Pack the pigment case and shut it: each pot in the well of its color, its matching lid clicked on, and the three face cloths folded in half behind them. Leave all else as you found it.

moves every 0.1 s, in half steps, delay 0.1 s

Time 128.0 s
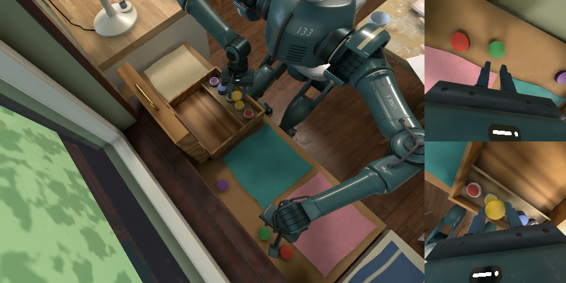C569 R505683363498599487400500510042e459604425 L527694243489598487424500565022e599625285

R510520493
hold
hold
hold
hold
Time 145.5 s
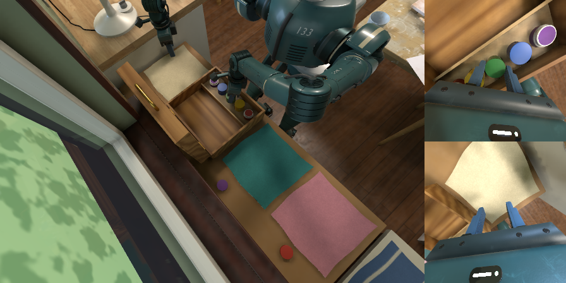C569 R438671419500600500483500599047e460619490 L497696374483598501509500600042e542610314

L500492500
L500492500
hold
hold
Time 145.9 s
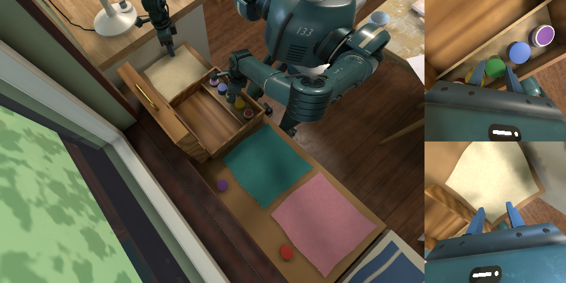C569 R437671419500600500483500599047e460619490 L497695374483599501509500600042e542610314

hold
L500502500
L500504500
L500506500
L500506500
hold
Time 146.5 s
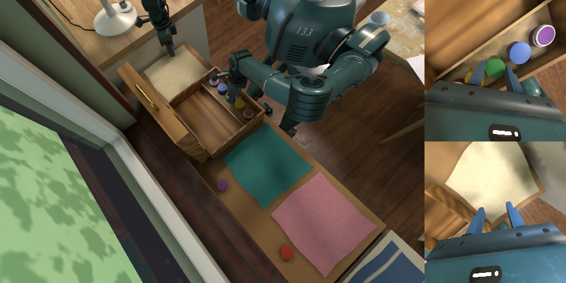C569 R437671419500600500483500599047e460619490 L497696374483598501509500600042e542610314

hold
hold
L502500499500500500510
L499500498500500500505
L499500498
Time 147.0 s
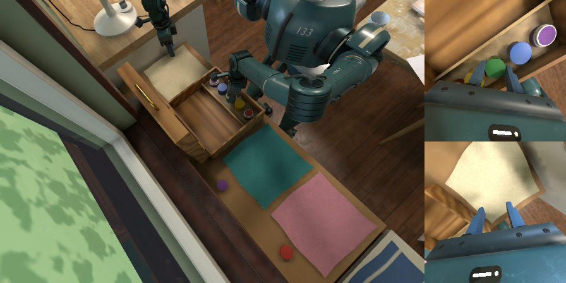C569 R437671419500600500483500599047e460619490 L497696374483598501509500600044e542610314

L500500500
hold
hold
L500484500
L500468500
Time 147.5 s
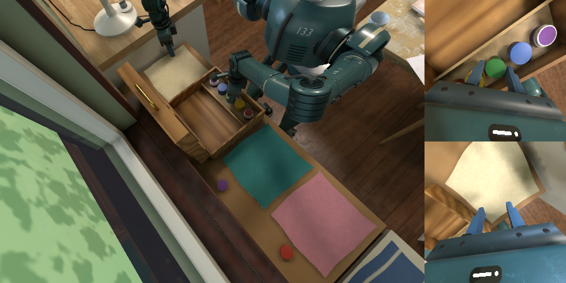C569 R437671419500600500483500599047e460619490 L497696374483599501509500600047e542610314

L499456498
L499454498
L499468498
hold
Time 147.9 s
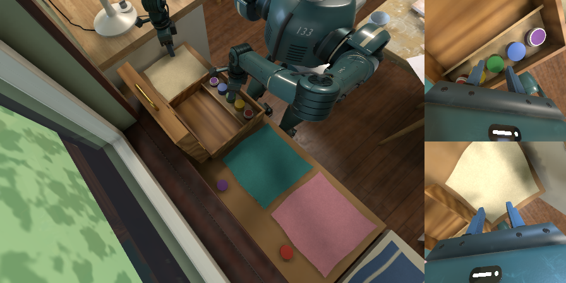C569 R437671419500600500483500599047e460619490 L497687374483598501509500600047e545607313

hold
hold
hold
L499478488500496500511
L499456473500488500500
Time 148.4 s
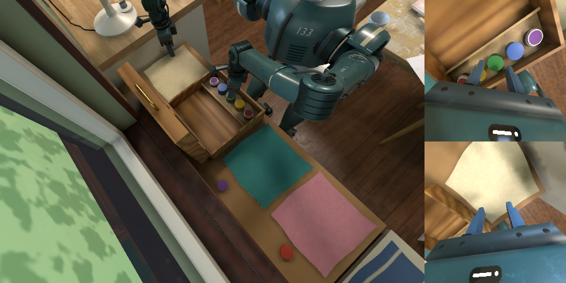C569 R437671419500600500483500599047e460619490 L497686374483599501509500600047e545606313

L501454452501482502500e543476477
L504466432500478500500
L506482418500474500500
L504496412500474500500
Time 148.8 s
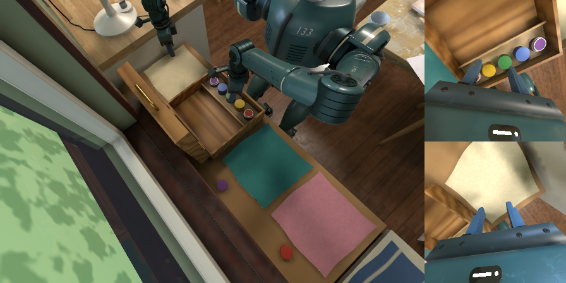C569 R438671419500600500483500599047e460619490 L497677364482598500497500600058e553602308

L505502411500474500500
L505504411499474498500
L505504411499476498500e545506473
L505504411500476500500
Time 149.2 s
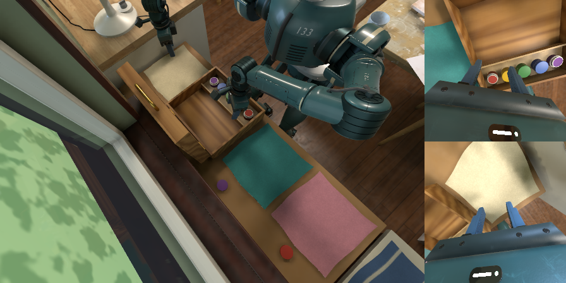C569 R438671419500600500483500599047e460619490 L498677344483598496477500597058e564604300

L506504412500474500500
L508504411499474498500
L505502411498476501500
L505504411498476501500
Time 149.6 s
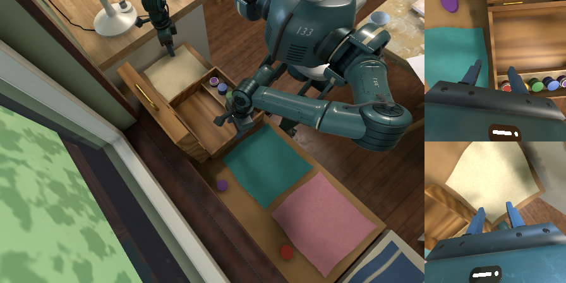C569 R437671419500600500483500599047e460619490 L499678325484599493460500591058e574607294

L504508412499474498500e523510490
L499514413499474498500e514512492
L492522416500478500500e504518492
L487534420500482500500e494522492
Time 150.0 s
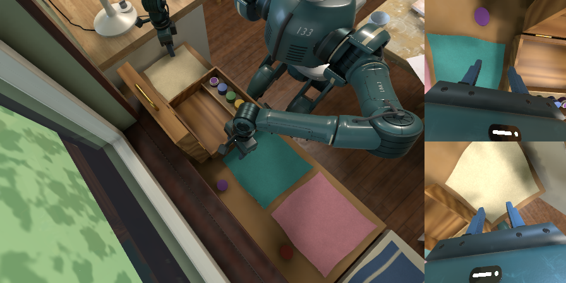C569 R438671419500600500483500599047e460619490 L500679305486599490443500582058e579610291

L478546431e481528495
L471554442
L467556453
L467552460
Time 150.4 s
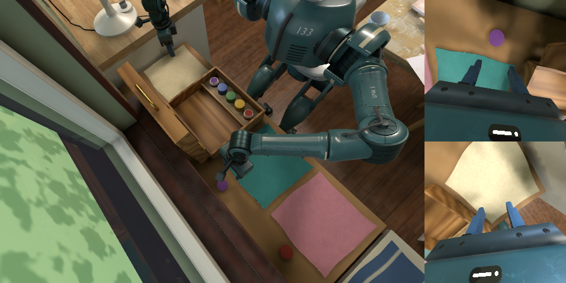C569 R438671419500600500483500599047e460619490 L495689290487599489437500577058e575616290

L471544469
L479532479
L489516488
hold
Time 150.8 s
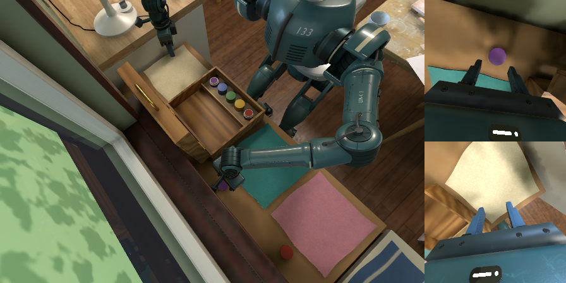C569 R437671419500600500483500599047e460619490 L489699282487599489437500577058e569623291

L500500500
hold
L500502500
L496510498
L492520496
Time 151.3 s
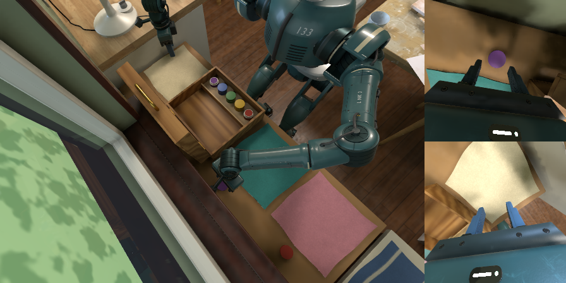C569 R437671419500600500483500599047e460619490 L489699282486598489437500577058e568624291

L491524494
L491524494
L492520496
L493516498
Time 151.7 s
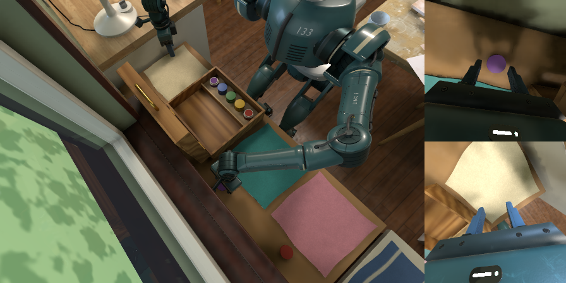C569 R438671419500600500483500599047e460619490 L487704281487598489437500577058e566627291

L496510498
hold
hold
hold
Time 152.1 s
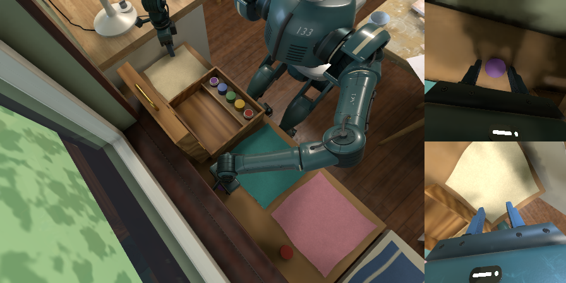C569 R437671419500600500483500599047e460619490 L486706281486598489437500577058e565628291

hold
L500500500500500500475
hold
hold
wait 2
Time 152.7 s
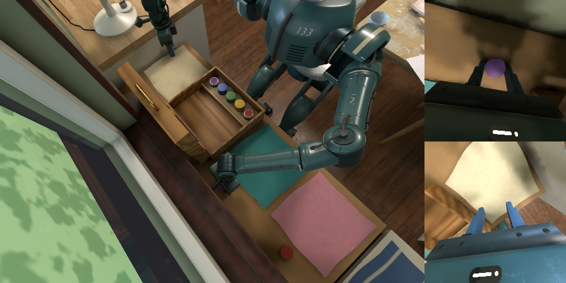C569 R437671419500600500483500599047e460619490 L486706281486598489437500577042e565628291

hold
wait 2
L506478505
L513458510
L516448515
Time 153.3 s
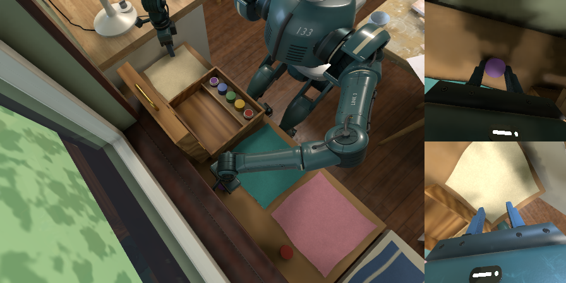C569 R437671419500600500483500599047e460619490 L487703281486598489437500578042e565627291

L519452521e524464499
L522454529500506500500
L526458541500512500500
L531460554500518500500
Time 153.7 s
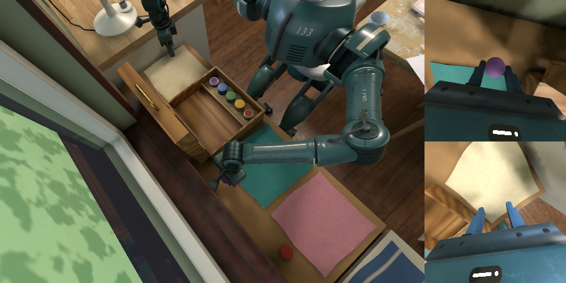C569 R437671419500600500483500599047e460619490 L491693287486598489439500579042e571620291

L537460565502522499500
L538460569502522499500
L536462571502522499500e530472503
L530466575500524500500e519472505
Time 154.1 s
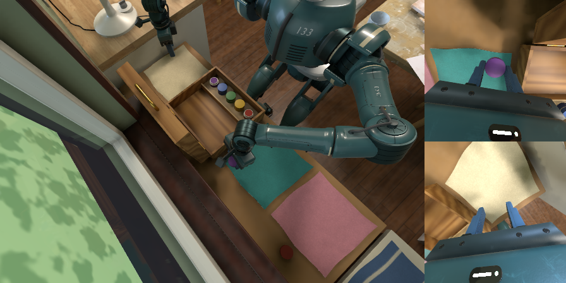C569 R438671419500600500483500599047e460619490 L499684301484598492452500588042e579614290

L523470580500526500500e506478508
L513476583502524499500e493480510
L502480586502520499500
L488486587500518500500
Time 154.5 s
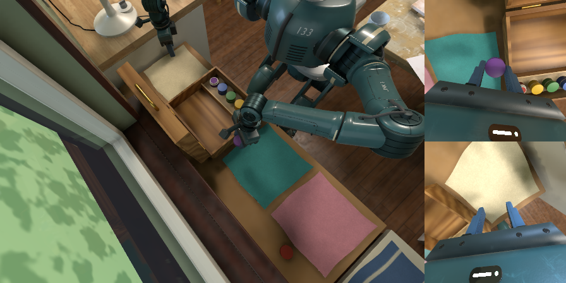C569 R438671419500600500483500599047e460619490 L503678318483598494469500595042e581609291

L480494586500518500500
L474498585502518499500
L471498585502518499500e437488530
L470500583501518502500e437488536
